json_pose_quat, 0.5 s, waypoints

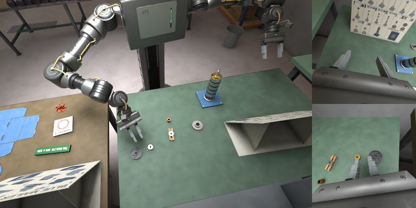R 630 -268 86, 68 19 -71, 27 -96 0, 23. L 460 551 216, 70 -12 -70, -17 -99 0, 76. Base. Camera 961 -241 790, -57 13 -81, 29 95 -5
{"right": {"position": [0.630, -0.268, 0.086], "rotation": [0.054, -0.915, -0.126, -0.379], "gripper": 0.023}, "left": {"position": [0.460, 0.551, 0.216], "rotation": [0.033, 0.920, -0.079, 0.383], "gripper": 0.076}, "base": [0.000, 0.000, 0.000]}

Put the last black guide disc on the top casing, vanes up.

{"right": {"position": [0.636, -0.302, 0.055], "rotation": [0.018, -0.923, -0.040, -0.382]}, "left": {"position": [0.459, 0.551, 0.216], "rotation": [0.030, 0.921, -0.080, 0.380]}}
